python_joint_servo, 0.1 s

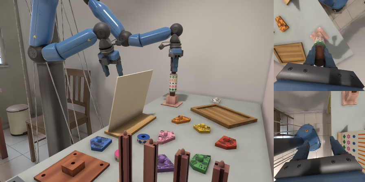R joints -1 -23 137 25 -105 115, 304 -124 211, 12 40 -91, 96 -28 0, 69. L joints -15 37 68 0 -104 28, 623 66 218, 0 0 -100, -22 98 0, 28. Torso joints 803. Base. Camera 527 -995 346, -11 96 -24, 99 12 0
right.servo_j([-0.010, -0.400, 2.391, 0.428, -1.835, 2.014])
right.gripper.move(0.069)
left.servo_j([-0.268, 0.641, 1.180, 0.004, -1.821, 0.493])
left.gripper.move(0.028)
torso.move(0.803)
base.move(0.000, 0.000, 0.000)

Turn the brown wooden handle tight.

left.servo_j([-0.272, 0.644, 1.174, -0.005, -1.821, 0.014])
left.gripper.move(0.000)
